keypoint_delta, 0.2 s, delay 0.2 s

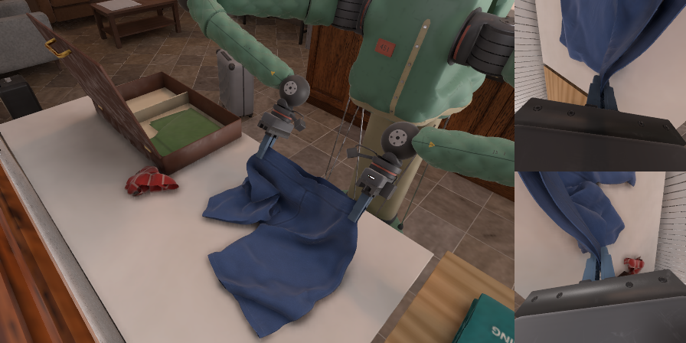R 22 592 732, -44 80 -41, -58 -60 -55, 5. L 248 590 493, -44 80 -41, 58 60 55, 3. Base. Camera 736, 1 67 74, 100 -1 0

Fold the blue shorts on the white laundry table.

R467440468514512514507510508 L466441469508505507513513511 B500500500
